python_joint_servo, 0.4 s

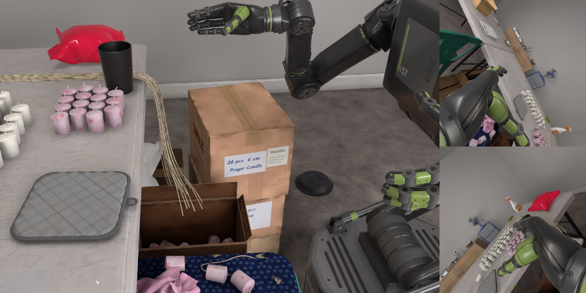R joints 41 18 -26 129 -9 -84 116, 550 -133 961, 82 56 -11, 56 -83 4, 96, tips 15 -12 123, 21 106 124, 4 106 125, -13 107 122, -28 104 102. L joints 8 43 60 136 67 -85 101, 371 428 995, 81 -58 -2, -57 -80 21, 96, tips 15 36 107, 21 -129 107, 4 -130 108, -13 -130 105, -30 -123 87. Torso joints 182. Camera 642 862 1275, -10 -83 -54, -99 12 0
right.servo_j([0.723, 0.316, -0.449, 2.259, -0.155, -1.459, 2.030])
right.gripper.move(0.096)
right.move_thumb(0.015, -0.012, 0.123)
right.move_index(0.021, 0.106, 0.124)
right.move_middle(0.004, 0.106, 0.125)
right.move_ring(-0.013, 0.107, 0.122)
right.move_little(-0.028, 0.104, 0.102)
left.servo_j([0.139, 0.747, 1.044, 2.366, 1.173, -1.491, 1.769])
left.gripper.move(0.096)
left.move_thumb(0.015, 0.036, 0.107)
left.move_index(0.021, -0.129, 0.107)
left.move_middle(0.004, -0.130, 0.108)
left.move_ring(-0.013, -0.130, 0.105)
left.move_little(-0.030, -0.123, 0.087)
torso.move(0.182)

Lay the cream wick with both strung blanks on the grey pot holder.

left.servo_j([0.097, 0.705, 1.009, 2.371, 1.173, -1.444, 1.616])
left.move_thumb(0.015, 0.029, 0.113)
left.move_index(0.021, -0.121, 0.114)
left.move_middle(0.004, -0.122, 0.115)
left.move_ring(-0.013, -0.122, 0.112)
left.move_little(-0.028, -0.118, 0.092)
